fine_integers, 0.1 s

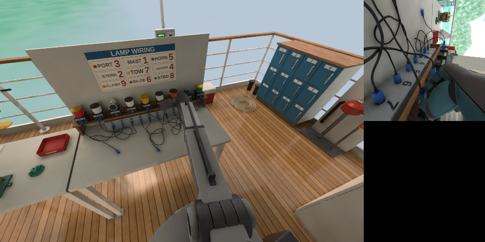R 852 -103 148, 77 -2 -64, 2 100 -1, 0, tips 16 40 121, 16 64 122, 7 32 70, -8 28 64, -17 31 57. Base. Camera 27 135 836, 64 -31 -71, -44 -90 0
85214,-10331,14770,159,22637,-222,0,1589,3969,12066,1598,6380,12233,696,3247,6954,-797,2833,6432,-1697,3089,5653,0,0,0

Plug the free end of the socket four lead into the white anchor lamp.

85694,-10581,14733,179,22639,-230,0,2032,7071,10258,2259,2685,10529,691,3240,6926,-818,2844,6254,-1641,3092,5740,3,-21,0
